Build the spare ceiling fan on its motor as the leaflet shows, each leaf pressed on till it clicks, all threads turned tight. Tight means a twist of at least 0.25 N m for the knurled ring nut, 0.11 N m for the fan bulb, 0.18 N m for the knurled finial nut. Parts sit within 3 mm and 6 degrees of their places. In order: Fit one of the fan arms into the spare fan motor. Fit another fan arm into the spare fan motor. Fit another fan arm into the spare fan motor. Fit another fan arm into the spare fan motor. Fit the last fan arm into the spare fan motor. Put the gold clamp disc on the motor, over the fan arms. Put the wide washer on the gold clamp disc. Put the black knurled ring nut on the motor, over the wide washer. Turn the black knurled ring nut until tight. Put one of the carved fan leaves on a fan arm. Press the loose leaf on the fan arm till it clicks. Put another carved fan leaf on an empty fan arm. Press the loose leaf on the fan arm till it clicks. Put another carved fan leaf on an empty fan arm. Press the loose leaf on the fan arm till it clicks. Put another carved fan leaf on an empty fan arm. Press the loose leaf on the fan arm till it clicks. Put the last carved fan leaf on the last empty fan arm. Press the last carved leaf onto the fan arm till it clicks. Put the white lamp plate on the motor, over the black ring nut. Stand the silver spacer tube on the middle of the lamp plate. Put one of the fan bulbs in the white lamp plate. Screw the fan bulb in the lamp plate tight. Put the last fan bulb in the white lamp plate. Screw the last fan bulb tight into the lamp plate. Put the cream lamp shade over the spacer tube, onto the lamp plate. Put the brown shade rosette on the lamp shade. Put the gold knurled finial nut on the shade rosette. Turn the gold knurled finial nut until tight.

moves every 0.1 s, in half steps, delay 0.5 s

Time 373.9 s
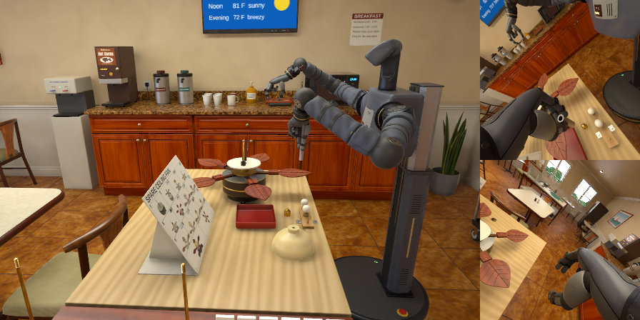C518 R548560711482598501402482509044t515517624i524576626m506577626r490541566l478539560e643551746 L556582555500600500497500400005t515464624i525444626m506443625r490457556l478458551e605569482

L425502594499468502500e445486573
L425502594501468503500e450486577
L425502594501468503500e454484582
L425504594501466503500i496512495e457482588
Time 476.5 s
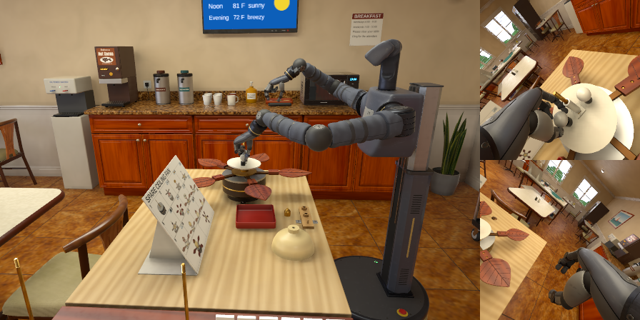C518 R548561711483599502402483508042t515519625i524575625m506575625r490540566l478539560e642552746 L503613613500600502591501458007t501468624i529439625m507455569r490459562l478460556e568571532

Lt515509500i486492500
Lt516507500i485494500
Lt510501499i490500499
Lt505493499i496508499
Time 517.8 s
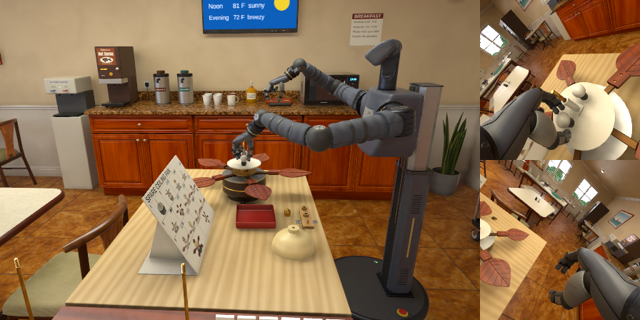C518 R548561711483599502402483508042t515519625i524575625m506575625r490540566l478539560e643552746 L503613612499600500583500444040t515480624i524426625m506426625r490460566l478461559e568571532

L545500381501458498500
L546500384499458497500
L545502386499458497500
L545502386499456497500
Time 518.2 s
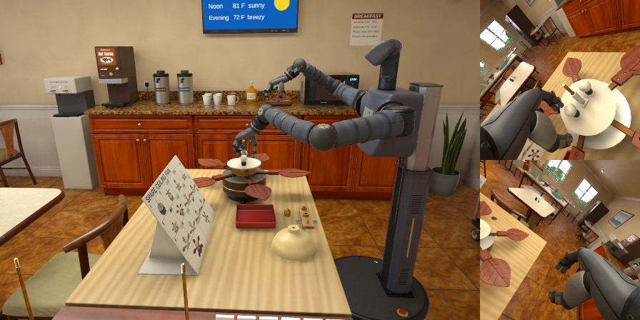C518 R548561711483599502402483508042t515519625i524575625m506575625r490540566l478539560e643552746 L507607603499600499588500453055t515488624i524418625m506418625r490460566l478461559e569569525

L543502385500456500500
L543500385500458500500e565490437
L546500384499458497500e571488438
L546500384499458497500e572490446
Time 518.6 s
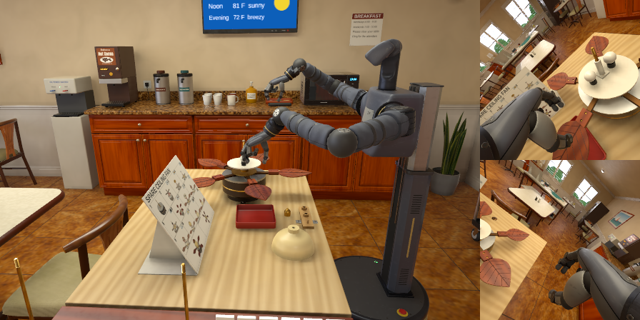C518 R548561711483599502402483508042t515519625i524575625m506575625r490540566l478539560e643552746 L517607578499600500598500482055t515488624i524418625m506418625r490460566l478461559e580568506

L543502385498458499500e575488449
L543506385498458499500
L542510387500458500500
L543522389501458498500
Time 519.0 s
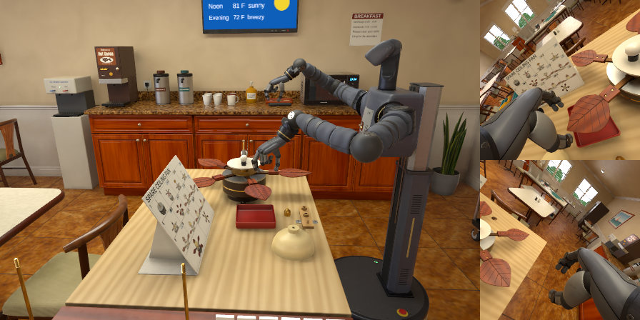C518 R548561711483599502402483508042t515519625i524575625m506575625r490540566l478539560e643552746 L526607553499600500599501514055t515488624i524418625m506418625r490460566l478461559e593567490

L541538397501458498500
L532568419498458499500
L519590447498458499500
L509588475500466500500
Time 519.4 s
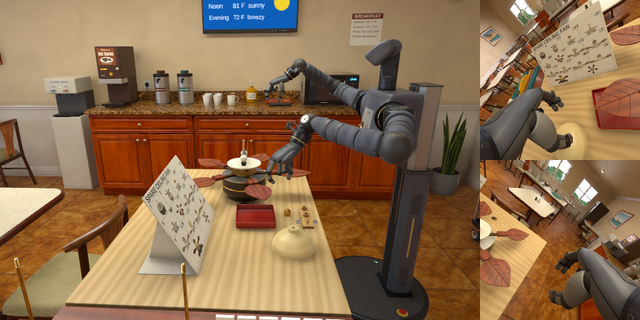C518 R548561711483599502402483508042t515519625i524575625m506575625r490540566l478539560e643552746 L536608528500600500590500544055t515488624i524418625m506418625r490460566l478461559e610565479

L501568494500476500500
L499536502
L502510501498496499500
L502500501
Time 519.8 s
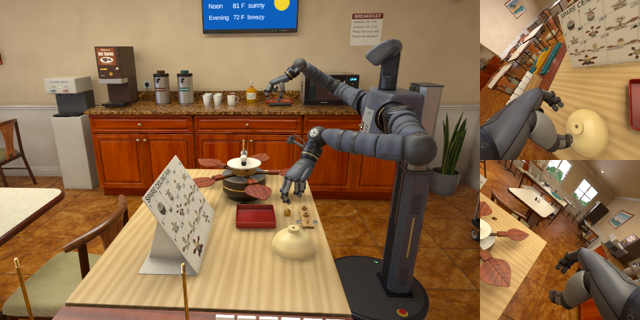C518 R548561711483599502402483508042t515519625i524575625m506575625r490540566l478539560e642552746 L544619508500600500571500570055t515488624i524418625m506418625r490460566l478461559e624565474

hold
L500502500
L498514499
L499528497
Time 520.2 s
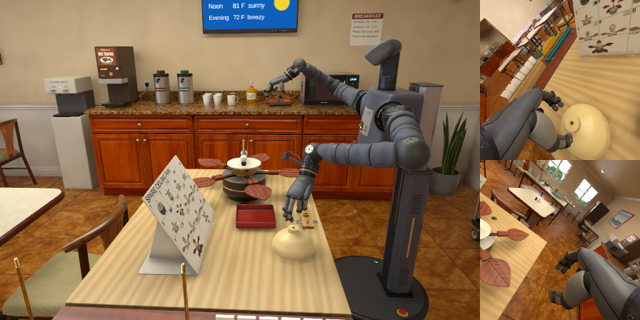C518 R548561711483599502402483508042t515519625i524575625m506575625r490540566l478539560e643552746 L544631507500600500560500580055t515488624i524418625m506418625r490460566l478461559e621568475

L499542497
L497548496
L498542499
L500530500
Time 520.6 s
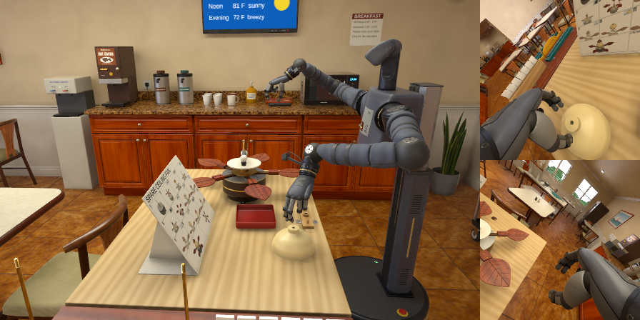C518 R548561711483599502402483508042t515519625i524575625m506575625r490540566l478539560e643552746 L544631507500600500560500580055t515488624i524418625m506418625r490460566l478461559e620568475

L500516500
L500504500499500502500
hold
hold
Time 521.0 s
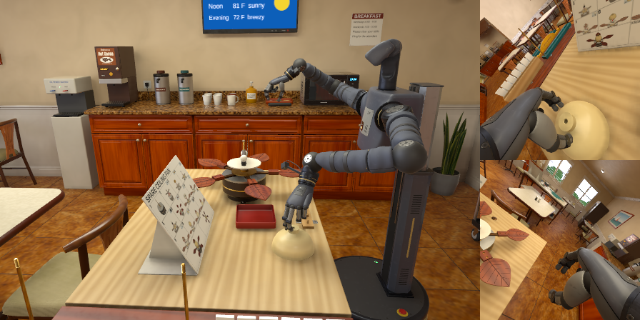C518 R548561711483599502402483508042t515519625i524575625m506575625r490540566l478539560e643552746 L544641506501600500560500580055t515488624i524418625m506418625r490460566l478461559e619571476

Lt500495500i500504500m500504500
Lt500494500i500505500m500505500
Li500505500m500505500
Lt500496500i500505500m500505500
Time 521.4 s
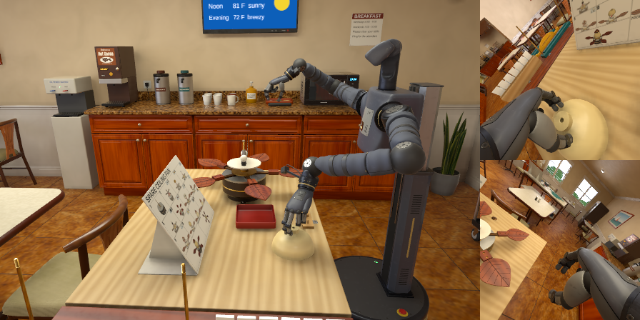C518 R548561711483599502402483508042t515519625i524575625m506575625r490540566l478539560e643552746 L544644506500600500560500580055t515488624i524418625m506418625r490460566l478461559e618572476

Lt500496500i500505500m500505500
Lt500496500i500505500m500505500
Lt500496500i500505500m500505500
Lt500496500i500505500m500505500
Lt500501500i500505500m500499500
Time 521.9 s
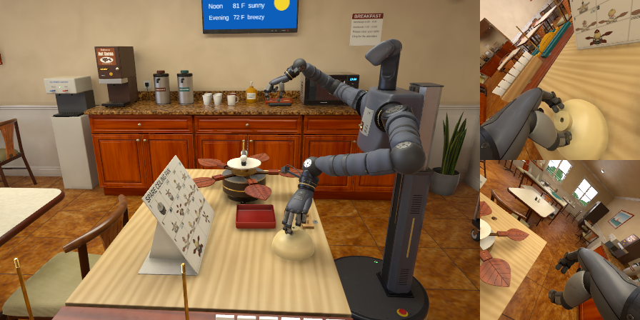C518 R548561711483599502402483508042t515519625i524575625m506575625r490540566l478539560e643552746 L544643506500600500560500580046t515483624i524423625m506423625r490460566l478461559e618572476

Lt500495499i499502499m500502499
Lt501482496i499507498m500508497r500499498l501500498
Lt503471492i498512497m499513496r500500497
Lt502478494i499510498m500510497r500500497l501499497
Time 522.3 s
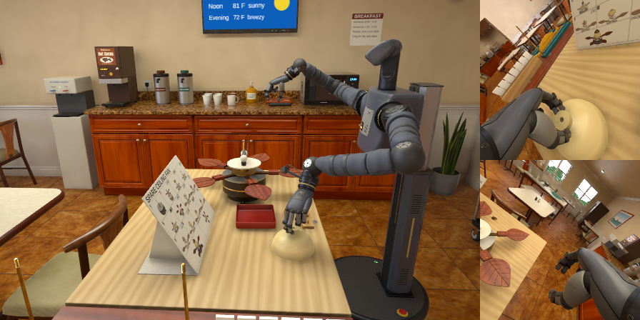C518 R548561711483599502402483508042t515519625i524575625m506575625r490540566l478539560e643552746 L544643506500600500560500580036t515480624i524429625m506429625r490460566l478461559e618572476

Lt502478494i499511497m500511496r500500497
Lr500500497l501500498
Lr500500497l500500498
hold
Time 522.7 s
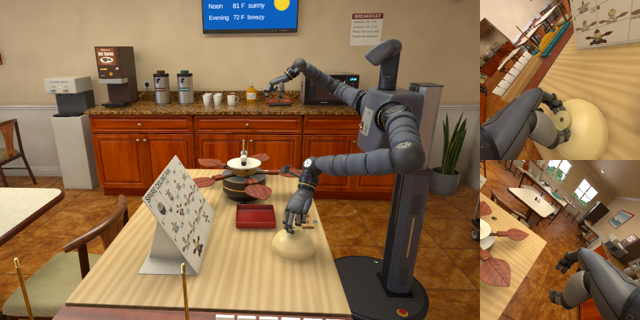C518 R548561711483599502402483508042t515519625i524575625m506575625r490540566l478539560e643552746 L544644506500600500560500580032t515478624i524431625m506430625r490459565l479461558e618572476

L500494500r500499497l500500498
L500468500500504500500
L500436500500508500500r500499498l500499498
L501404498500518500500
L500384500500530500500t503475493i498512497m499512496r500499498
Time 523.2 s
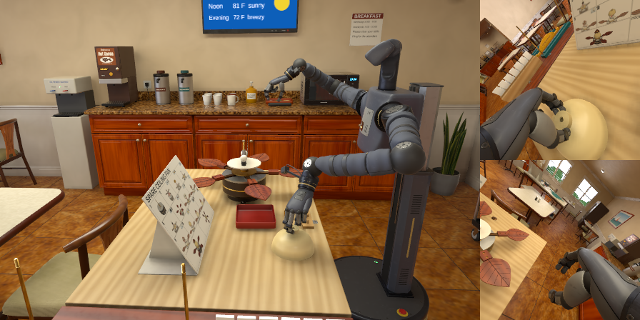C518 R548561711483599502402483508042t515519625i524575625m506575625r490540566l478539560e643552746 L544644506500600500560500580031t515477624i524432625m506430625r490460561l479460555e618572476

L500376500500534500500t503472491i498513496m499514495l500499499
L502376501500534500500t503469490i497515496m499515495r499499499
L500378504500534500500r499499499
L496378512501536498500
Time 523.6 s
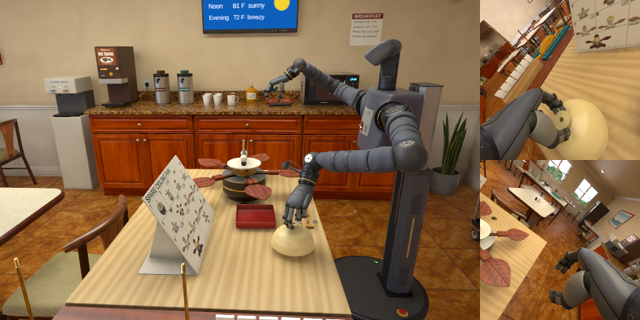C518 R548561711483599502402483508042t515519625i524575625m506575625r490540566l478539560e642552746 L543637506500600500562500579031t515477624i524432625m507430625r490459558l479460553e620570475

L490380522501536498500
Re501500498 L487384534500534500500e469484506
L482394551500534500500
L477404569500534500500
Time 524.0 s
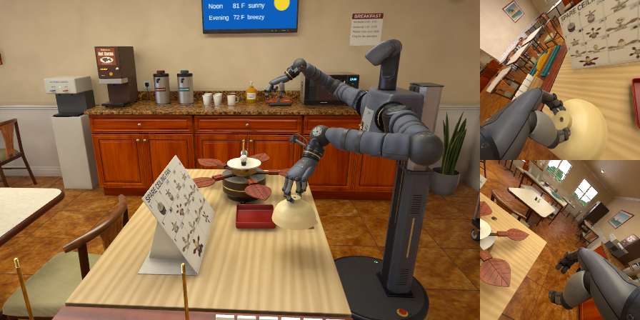C518 R548561711483599502402483508042t515519625i524575625m506575625r490540566l478539560e643552746 L544611506500600500578501562031t515477624i524432625m506431625r490458556l478459551e628563472

L469424588500536500500
L464444601500536500500
L461466611500534500500
L462482614500534500500
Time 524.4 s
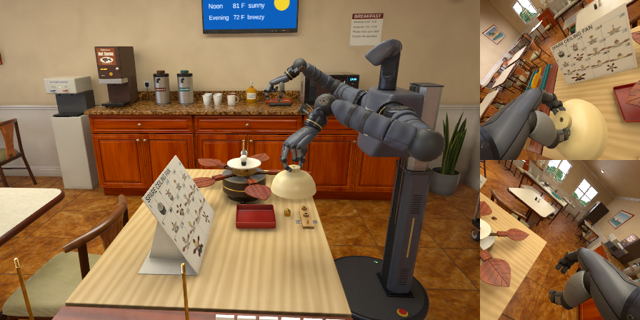C518 R548561711483599502402483508042t515519625i524575625m506575625r490540566l478539560e643552746 L542585511500600500592500539031t515477624i523432625m505431625r490457556l478458551e627560473

L461494615502534501500
L461498615502534501500e429490557
L459500616502534501500e434488560
L460500617500534500500
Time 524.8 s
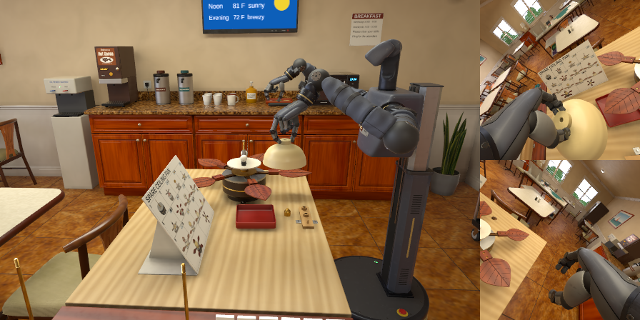C518 R548561711483599502402483508042t515519625i524575625m506575625r490540566l478539560e643552746 L536568529500600500599500513031t515477624i523432625m505431625r490457556l478458551e610556479

L461500615500534500500
L460500617501534503500
L461500615501534503500
L461500615502534501500
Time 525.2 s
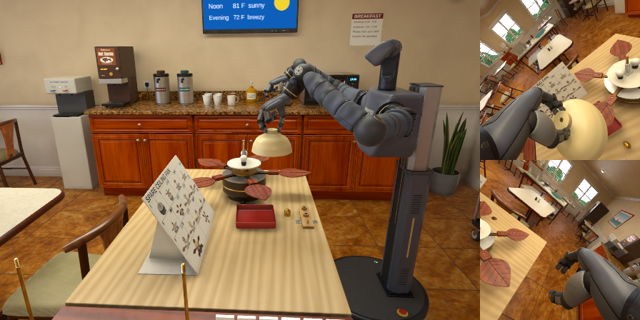C518 R548561711483599502402483508042t515519625i524575625m506575625r490540566l478539560e643551746 L527566554500600500599500488031t515477624i523432625m505431625r490457556l478458551e593554491

L459500614502534501500e457490593
L459502614502534501500e463490598
L459506614501534503500e470494604
L462518609501532503500e478504601
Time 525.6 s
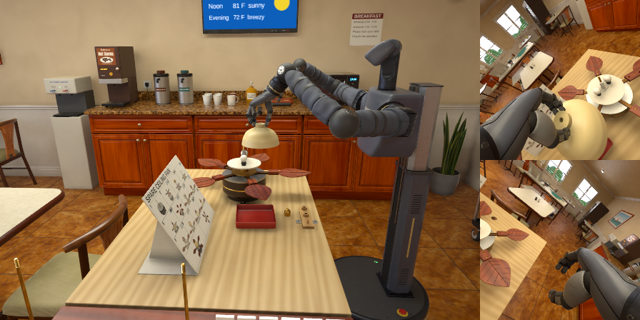C518 R548561711483599502402483508042t515519625i524575625m506575625r490540566l478539560e643552746 L518566579501600500593499463031t515477624i523432625m505431625r490457556l478458551e579552508

L475550577502520501500e485522567
L486584540e493544521
L493586510e495544497
L498566499
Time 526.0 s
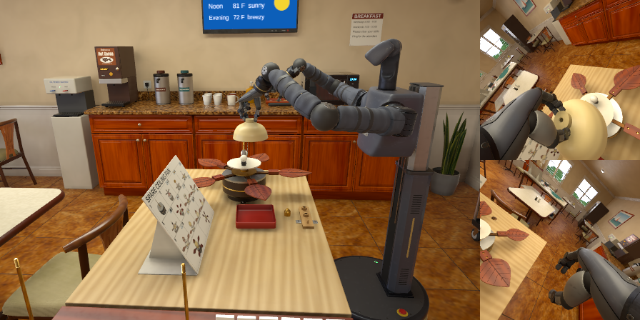C518 R548561711483599502402483508042t515519625i524575625m506575625r490540566l478539560e643551746 L510566604501600500580499440031t515477624i523432625m505431625r490457556l478458551e569550528

L501536498
L501514498499500502500t502470489
hold
hold
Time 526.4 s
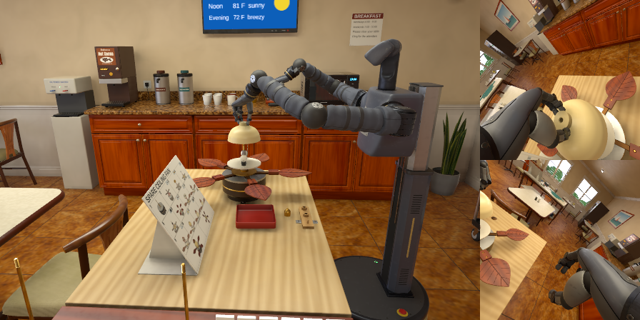C518 R548561711483599502402483508042t515519625i524575625m506575625r490540566l478539560e643552746 L504577622501600500569499428031t515477624i523432625m505431625r490457556l478458551e565555544

hold
hold
hold
L501498498
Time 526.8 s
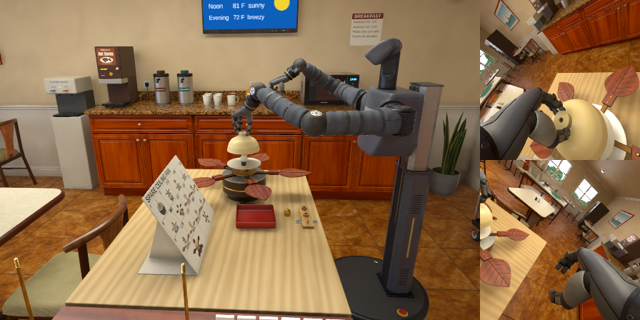C518 R548561711483599502402483508042t515519625i524575625m506575625r490540566l478539560e643551746 L504586622500600500570500428030t514477624i523432625m505431625r490457556l478458551e565560542

hold
hold
L500498500
hold
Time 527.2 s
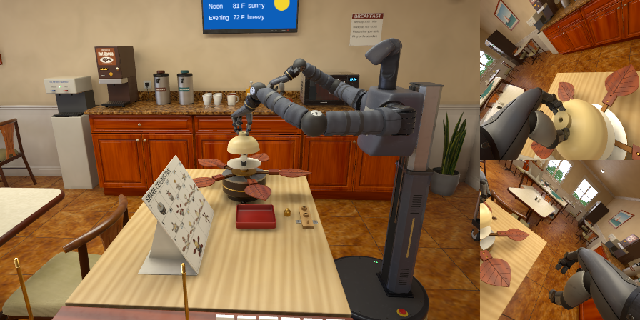C518 R548561711483599502402483508042t515519625i524575625m506575625r490540566l478539560e643551746 L504586622500600500570500428030t514476624i523432625m505430625r490457556l478458551e565560542

L502504501
L504514502502500501500
L504522502
L505524503502500501500t504471490m500516493
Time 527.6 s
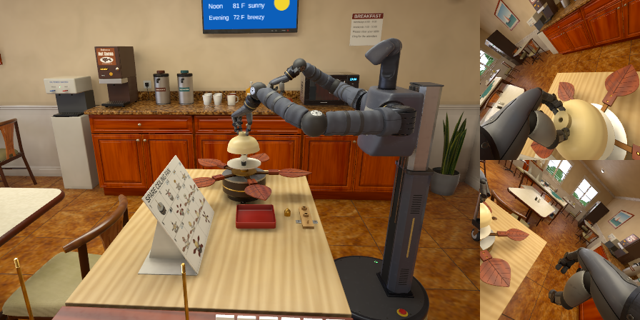C518 R548561711483599502402483508042t515519625i524575625m506575625r490540566l478539560e643551746 L504586622500600500570500428030t514476624i523432625m505430625r490457556l478458551e565560542

L504518502502500501500
hold
hold
hold
L501502498
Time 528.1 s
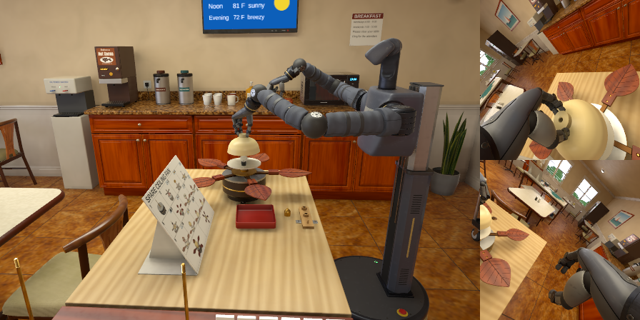C518 R548561711483599502402483508042t515519625i524575625m506575625r490540566l478539560e643551746 L504589622500600501570501428030t514476624i523432625m505430625r490457556l478458551e565562541

L501506498
L500510500
L500512500
L502512501
L502510501
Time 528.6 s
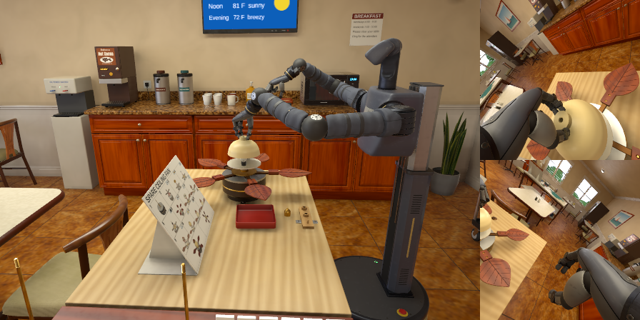C518 R548561711483599502402483508042t515519625i524575625m506575625r490540566l478539560e643551746 L504591622499600501570502428030t514477624i523432625m505431625r490457556l478458551e565563540

L500510500
L500508500501500498500
hold
hold
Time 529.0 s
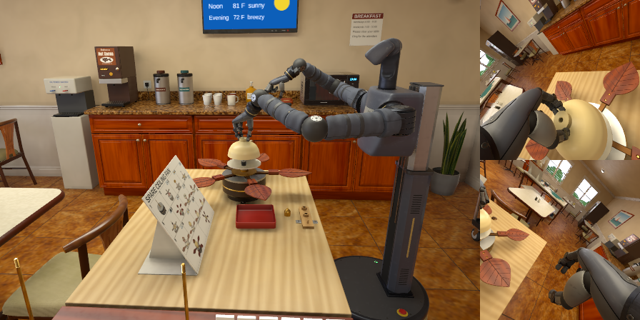C518 R548561711483599502402483508042t515519625i524575625m506575625r490540566l478539560e643551746 L504593622499600501570502428030t514477624i523432625m505431625r490457556l478458551e565564540

hold
hold
hold
L502498501
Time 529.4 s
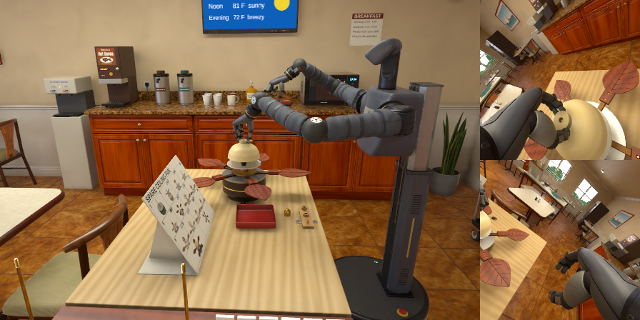C518 R548561711483599502402483508042t515519625i524575625m506575625r490540566l478539560e643551746 L504595622500600502570501428030t514477624i523432625m505431625r490457556l478458551e566566540

hold
hold
L502520501
L502538501
L502532501
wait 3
L501502503
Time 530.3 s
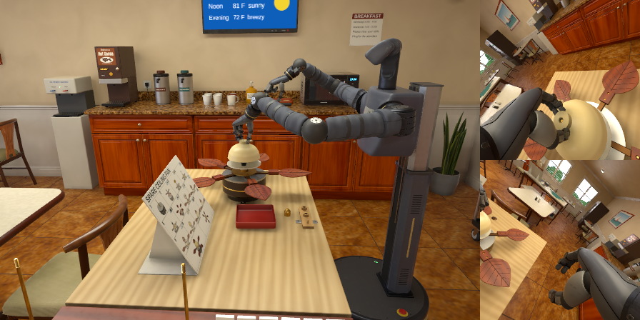C518 R548561711483599502402483508042t515519625i524575625m506575625r490540566l478539560e643551746 L505597622500600502570502428030t514477624i523432625m505431625r490457556l478458551e566567540

L501506503
L502508501
hold
hold
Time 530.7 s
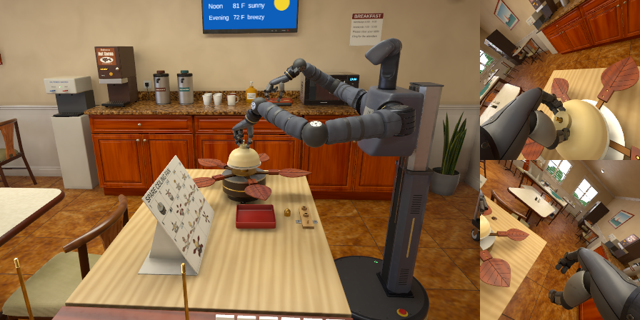C518 R548561711483599502402483508042t515519625i524575625m506575625r490540566l478539560e643551746 L505601622500600502570501428030t514477624i523432625m505431625r490457556l478458551e566569539

hold
Rt500498500i500502501m500498499
Rt500490501i498511502m499486492
Rt500480501i495521501m499472474
